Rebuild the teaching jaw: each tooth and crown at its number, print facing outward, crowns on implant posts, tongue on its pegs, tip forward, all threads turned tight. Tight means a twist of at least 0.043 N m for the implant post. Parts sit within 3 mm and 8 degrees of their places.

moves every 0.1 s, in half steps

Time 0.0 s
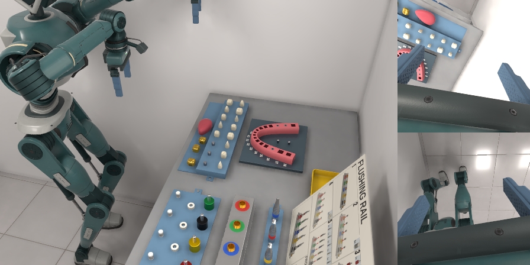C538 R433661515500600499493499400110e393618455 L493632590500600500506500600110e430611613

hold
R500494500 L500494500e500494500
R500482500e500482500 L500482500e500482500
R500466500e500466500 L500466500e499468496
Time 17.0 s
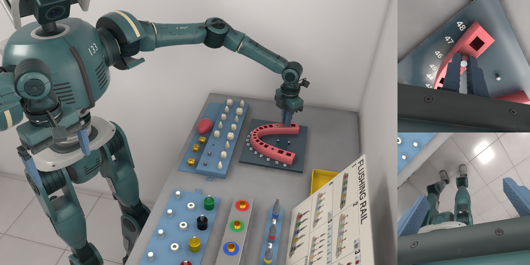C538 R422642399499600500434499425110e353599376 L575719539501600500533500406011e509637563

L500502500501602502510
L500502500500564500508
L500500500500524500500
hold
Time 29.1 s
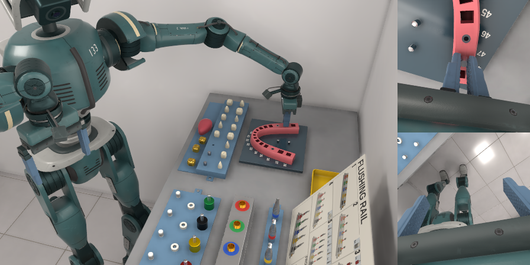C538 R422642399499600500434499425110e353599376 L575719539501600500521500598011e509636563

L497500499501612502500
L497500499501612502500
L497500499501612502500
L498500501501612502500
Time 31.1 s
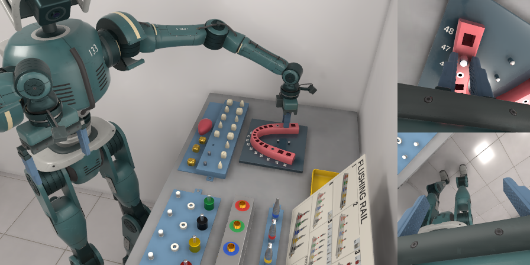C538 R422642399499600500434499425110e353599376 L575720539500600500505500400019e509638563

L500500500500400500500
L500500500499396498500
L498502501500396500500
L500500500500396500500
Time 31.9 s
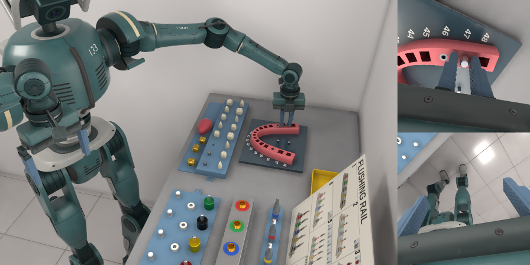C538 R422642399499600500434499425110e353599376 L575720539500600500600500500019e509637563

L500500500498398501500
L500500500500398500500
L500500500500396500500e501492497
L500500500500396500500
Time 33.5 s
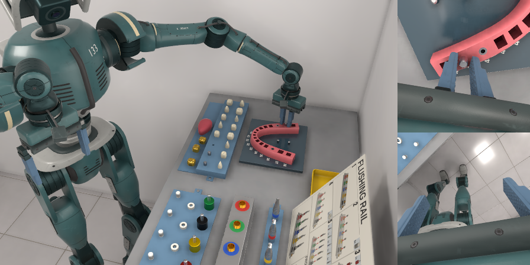C538 R422642399499600500434499425110e353599376 L575720539500600500422500562019e509636562

L500500500
hold
hold
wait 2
L500500500500544500505e501492497
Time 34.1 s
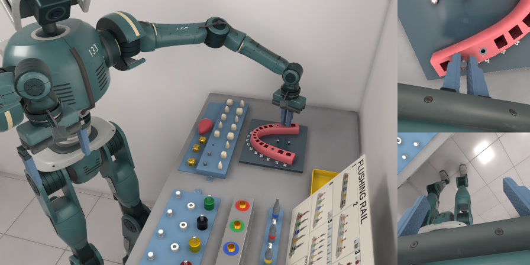C538 R422642399499600500434499425110e353599376 L575720539500600500422500562011e509636562

L500500500500588500500
L500500500500604500500
L500500500500604500500
L500500500500606500500
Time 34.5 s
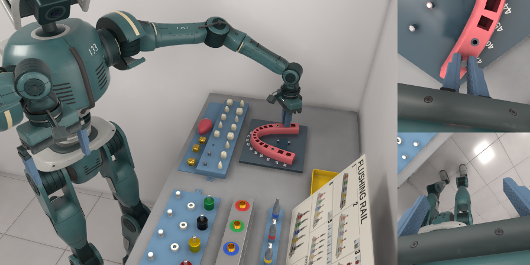C538 R422642399499600500434499425110e353599376 L575720539500600500480500598011e509636562

L500500500500606500500
L500500500500604500500
L500500500500604500500e502498499
L500500500500604500500
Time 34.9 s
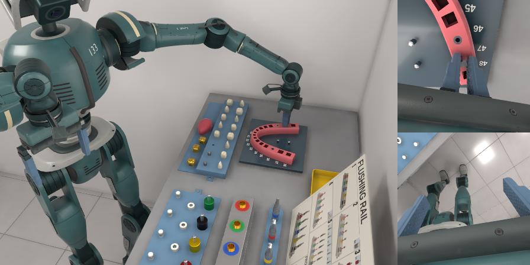C538 R422642399499600500434499425110e353599376 L575720540500600500554500584011e509637562

L499500498502606499500
L499500498500606500500
L499500498501606502500
L499500498501606502500e501496494
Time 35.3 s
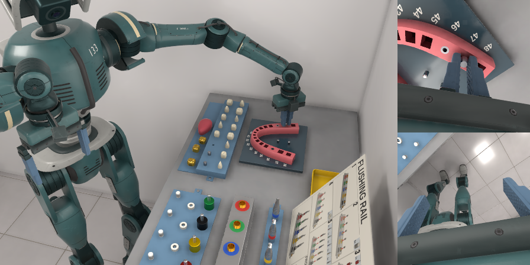C538 R422642399499600500434499425110e353599376 L575720540500600500598500522011e509637563

L499500498500606500500
L499500498500606500500
L498500501500606500500
L498500501500606500500
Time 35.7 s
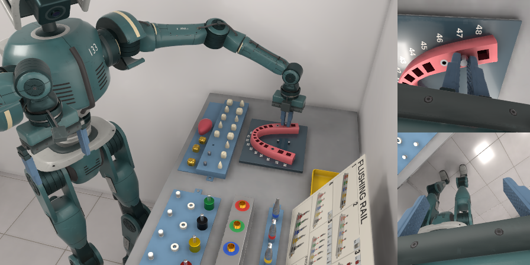C538 R422642399499600500434499425110e353599376 L575720539500600500585500447011e509637563

L499500503500598500500
L501500502502562499500
hold
L500500500500504500500
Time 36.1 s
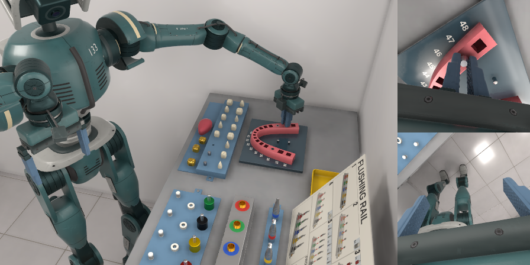C538 R422642399499600500434499425110e353599376 L575720539500600500552500414011e509638563

hold
hold
L500500500500536500500
L500500500500568500500e502496499
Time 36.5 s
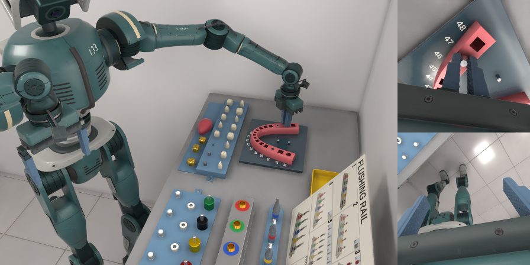C538 R422642399499600500434499425110e353599376 L575720539500600500536500407011e509638563

L500500500500552500500
L500500500500520500500
hold
hold
L500500500500500500510
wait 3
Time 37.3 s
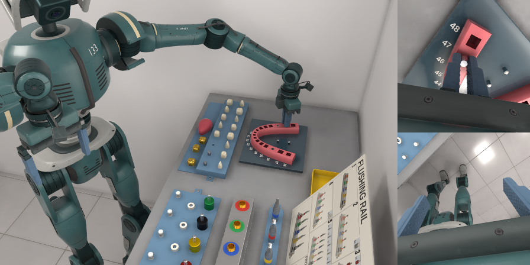C538 R422642399499600500434499425110e353599376 L575720539500600500521500402011e509638563

hold
hold
hold
hold
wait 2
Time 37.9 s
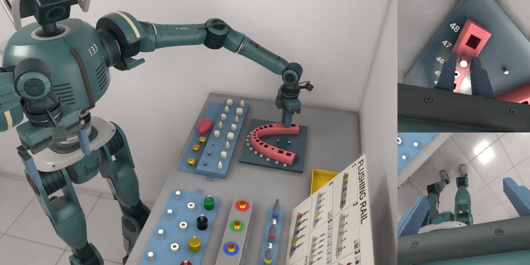C538 R422642399499600500434499425110e353599376 L575720539500600500521500402021e509638563

L500482500
L496462498500498500500
L475448488500488500500
L451448477500478500503
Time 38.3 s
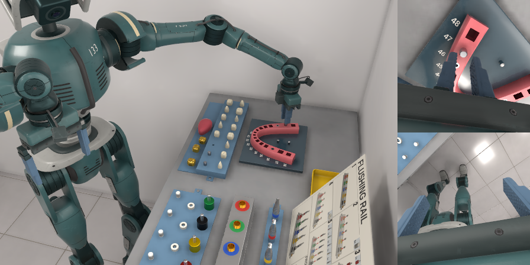C538 R422642399499600500434499425110e353599376 L573713538500600500524500403021e507634567

L421466461500462500500
L399488450500446500500
L387498443498436501500
L386500441498430501500
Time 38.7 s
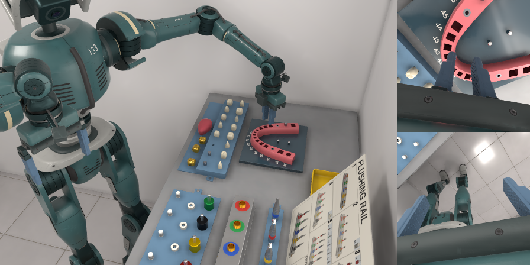C538 R422642399499600500434499425110e353599376 L553709529501600500557500418024e501631578

L385500442498424501500
L385502442498420501503
L385502442499422503500
L386502444499424503500e509498492
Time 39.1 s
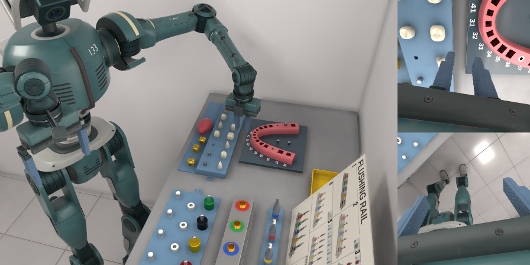C538 R422642399499600500434499425110e353599376 L528709517501600500592499461027e498631582

L388506445499430503500
L395512447498438501500
L412528458498452501500
L436538468498464501500
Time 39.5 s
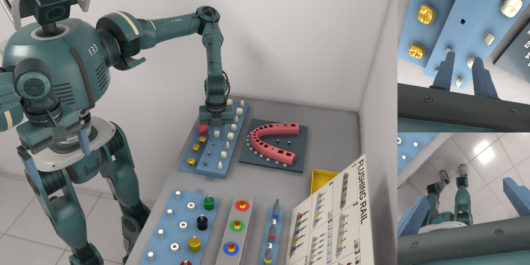C538 R422642399499600500434499425110e353599376 L506711506501600500600499504027e502632577

L464540483499478503500
L486532493499488503500
L496518498500494500500
hold
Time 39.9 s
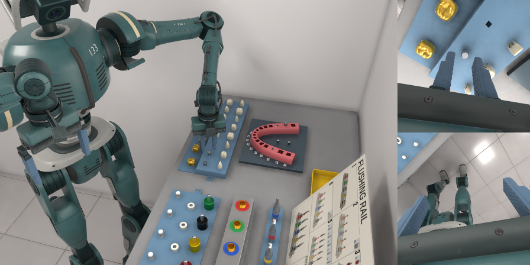C538 R422642399499600500434499425110e353599376 L502718504500600500599500516027e504635573

hold
hold
L501506502500500500497
L502510503
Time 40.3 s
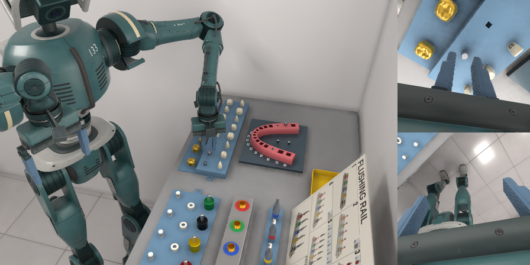C538 R422642399499600500434499425110e353599376 L502719504500600500599500516024e504635573

L502516503
L501520502
L500518500
L500514500
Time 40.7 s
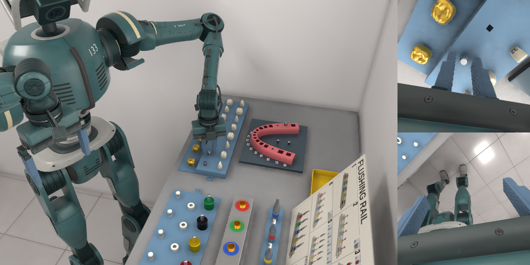C538 R422642399499600500434499425110e353599376 L502722504500600500599500516024e504636572

L500512500
L500508500
hold
hold
L500500500500500500476
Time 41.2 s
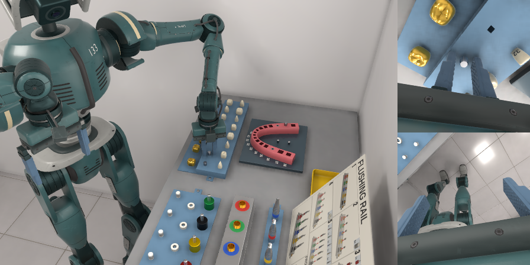C538 R422642399499600500434499425110e353599376 L502724504500600500599500516024e505637572

hold
hold
hold
hold
